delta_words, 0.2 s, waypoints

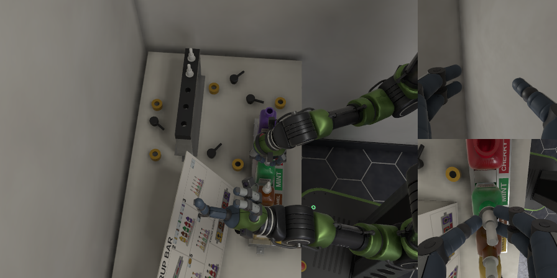R 156 1342 543, 5 100 3, 100 -5 -3, 13, tips 0 -15 146, 12 16 147, -12 14 146. L 7 857 264, -47 -88 1, -88 47 2, 63, tips 0 41 146, 12 -40 147, -12 -40 146. Base. Camera 1548, -1 91 41, 100 1 0

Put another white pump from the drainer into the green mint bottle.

R right 0 open 12t500494500i500506500m500507500 L right 0 tipaway 0t500500500i500500500m500500500 B500500500
